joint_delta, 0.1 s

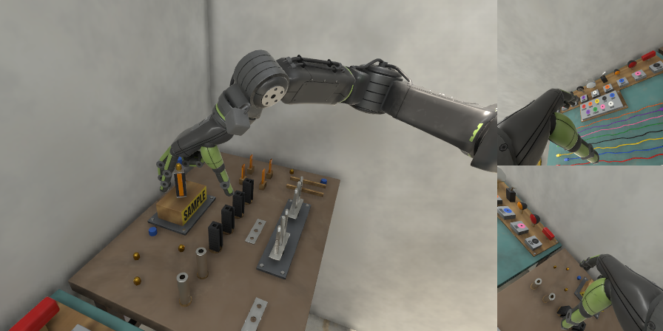R joints 91 58 -80 104 67 -74 46, 544 -268 242, 0 0 -100, 100 2 0, 96, tips 15 -12 123, 23 106 124, 6 106 125, -10 40 66, -22 39 60. L joints 86 54 -44 98 69 -103 31, 512 320 382, 0 0 -100, -100 0 0, 96, tips 15 12 123, 21 -106 124, 4 -106 125, -13 -107 122, -28 -104 102. Torso joints 439. Base. Camera 401 137 547, 11 -85 -52, -99 -14 3

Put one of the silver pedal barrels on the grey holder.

R485501495504486514507487t500510501i500486501m500489500r500500500l501499500 B500500500
